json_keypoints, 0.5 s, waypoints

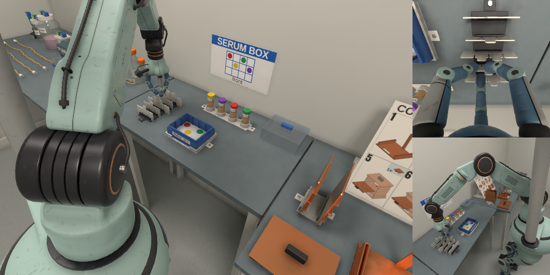R 385 450 98, 0 0 -100, 34 94 0, 13, tips 0 -14 147, 13 7 146, -13 7 146. Base. Camera -40 -302 601, 51 55 -67, 75 -66 3
{"arm": {"points": [384.8, 450.0, 218.0, 379.4, 434.1, 98.0, 390.8, 464.9, 97.9], "thumb": [0.0, -14.4, 146.7], "index": [12.7, 6.9, 146.1], "middle": [-12.8, 6.6, 146.1]}, "base": [0.0, 0.0, 0.000]}

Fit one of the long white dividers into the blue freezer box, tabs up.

{"arm": {"points": [384.4, 449.8, 211.2, 379.3, 434.3, 91.2, 390.7, 465.4, 91.3], "thumb": [0.0, -14.4, 146.3], "index": [13.0, 7.1, 146.3], "middle": [-13.1, 6.8, 146.3]}, "base": [0.0, 0.1, 0.000]}
